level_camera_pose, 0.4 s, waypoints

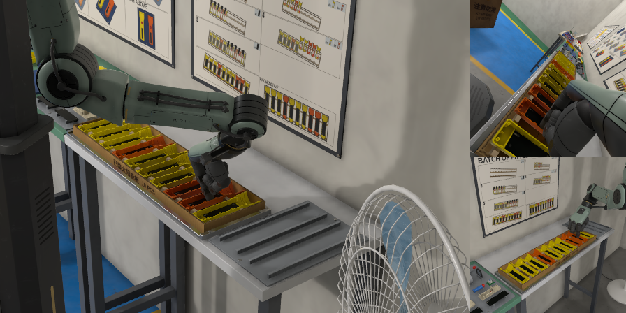R -30 839 1441, 8 99 7, -61 -1 80, 0, tips 27 52 97, 24 55 148, 7 53 90, -14 48 80. Base. Camera 870, 1 46 89, 100 -2 0
R492710610508599507439499580000t500500500i500500500m500500500r500500500 B500500500

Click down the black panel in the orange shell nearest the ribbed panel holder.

R492710610508599507440500580000t500501499i499504501m500499500
